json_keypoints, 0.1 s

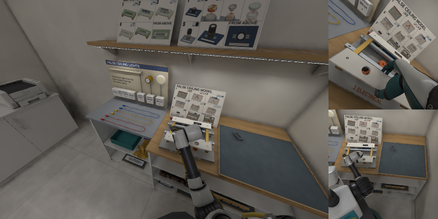R 474 -315 888, 0 1 -100, 82 -57 0, 57, tips 15 13 126, 21 85 126, 3 86 126, -10 40 66, -21 39 60. Base. Camera 92 -30 1469, 77 -25 -59, -30 -95 1
{"arm": {"points": [473.9, -315.3, 1007.7, 442.7, -292.5, 887.7, 505.9, -336.8, 887.7], "thumb": [15.5, 13.4, 125.9], "index": [21.2, 85.5, 126.0], "middle": [2.7, 85.9, 125.7], "ring": [-9.9, 40.2, 66.2], "little": [-21.5, 39.1, 59.8]}, "base": [0.0, 0.0, 0.000]}

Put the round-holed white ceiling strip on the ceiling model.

{"arm": {"points": [474.1, -316.1, 1018.8, 436.7, -289.0, 898.8, 512.3, -341.9, 898.8], "thumb": [15.4, 4.3, 124.9], "index": [22.2, 90.6, 126.0], "middle": [5.2, 89.0, 125.7], "ring": [-10.1, 40.3, 66.5], "little": [-20.8, 39.1, 59.4]}}
